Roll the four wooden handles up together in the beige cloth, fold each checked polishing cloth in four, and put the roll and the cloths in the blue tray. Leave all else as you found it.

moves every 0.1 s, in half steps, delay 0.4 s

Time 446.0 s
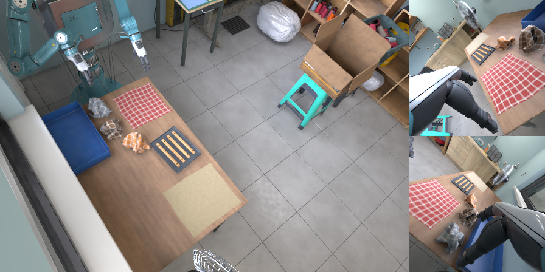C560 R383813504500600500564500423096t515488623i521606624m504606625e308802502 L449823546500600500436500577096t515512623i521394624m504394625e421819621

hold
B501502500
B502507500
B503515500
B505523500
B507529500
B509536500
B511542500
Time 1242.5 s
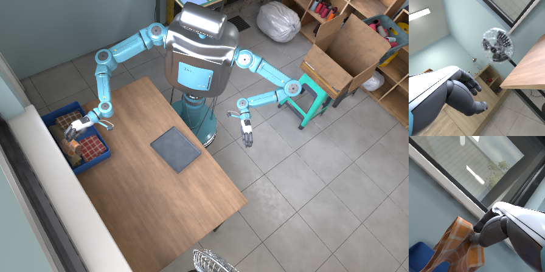C560 R379824415444567451450426456000t514535625i518550625m505550626e409799522 L604847437512577437486564575028t515475625i521432625m504432625e658793501

hold
hold
hold
hold
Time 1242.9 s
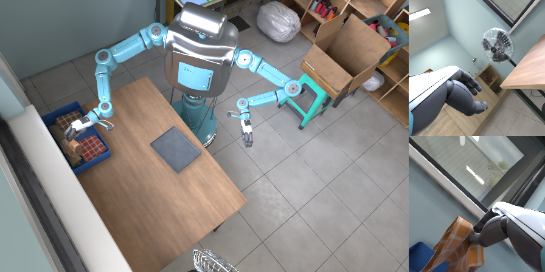C560 R379824415444567451449426456000t514535625i518550625m505550626e409799522 L604847437512577437486564575028t515475625i521432625m504432625e658793501

hold
hold
hold
hold
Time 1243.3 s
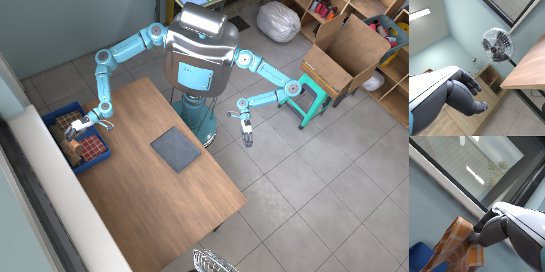C560 R379824415444567451449426456000t514535625i518550625m505550626e409799522 L604847437512577437486564575028t515475625i521432625m504432625e658793501

hold
hold
hold
R492502496
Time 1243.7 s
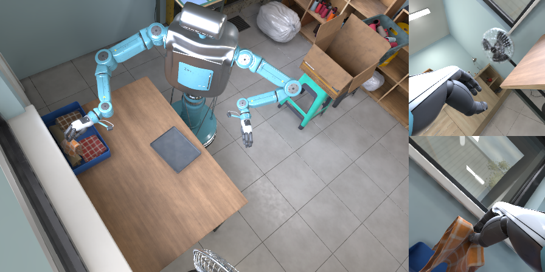C560 R379824415444567451449426456000t514535625i518550625m505550626e409799522 L604847437512577437486564575028t515475625i521432625m504432625e658793501

R485506493
R483510493
R483512495
R485512495
R487514494
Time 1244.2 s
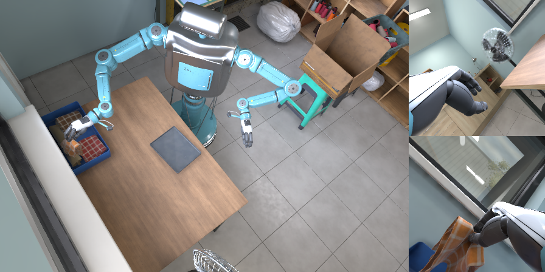C560 R378824415444567451449426456000t514535625i518550625m505550626e409799521 L604847437512577437486564575028t515475625i521432625m504432625e658793501

R488518496
R490522497
R493524498
R494526500
